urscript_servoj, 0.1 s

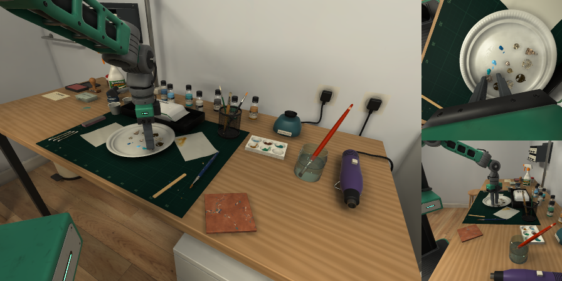R joints -65 35 31 57 0 58 65, 308 522 25, 0 0 -100, 0 100 0, 26. Torso joints 457. Camera 327 -92 405, 25 81 -53, 96 -28 2
servoj([-1.1274, 0.6078, 0.5374, 0.9965, 0.0021, 1.0042, 1.1276])
rq_move(194)
set_torso([0.457])

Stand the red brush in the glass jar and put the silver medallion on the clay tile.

servoj([-1.1292, 0.5916, 0.5453, 1.0133, 0.0028, 0.9956, 1.0416])
